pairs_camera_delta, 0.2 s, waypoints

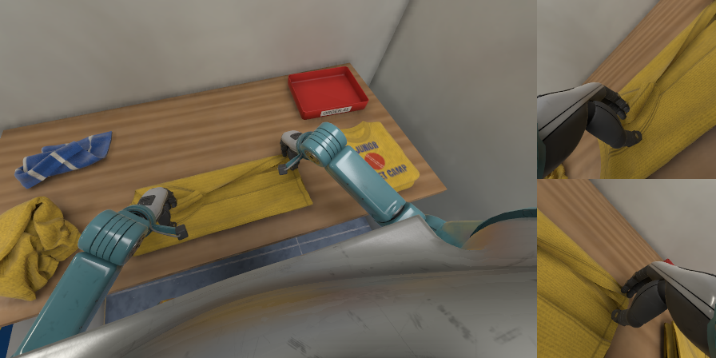R 63 -58 647, 0 48 88, -31 -84 45, 37, tips 15 21 124, 21 72 126, 4 73 125. L -249 92 558, 1 48 88, 26 85 -46, 37, tips 16 -21 124, 21 -73 125, 4 -72 125. Base. Head -18 61. Camera 565, 0 -48 -88

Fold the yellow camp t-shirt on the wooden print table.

R: position x=+1 y=+3 z=-1 rotation rx=+0.3 ry=+0.1 rz=-0.1 thumb thumb_x=+0 thumb_y=+0 thumb_z=+0 index index_x=+0 index_y=+0 index_z=+0 middle middle_x=+0 middle_y=+0 middle_z=+0 | L: position x=+1 y=+3 z=-1 rotation rx=+0.4 ry=-0.2 rz=-0.7 grip=-1 thumb thumb_x=+0 thumb_y=+0 thumb_z=+0 index index_x=+0 index_y=-1 index_z=+0 middle middle_x=+0 middle_y=+0 middle_z=+0 | base forward=+0 left=+0 turn_left=+0.0
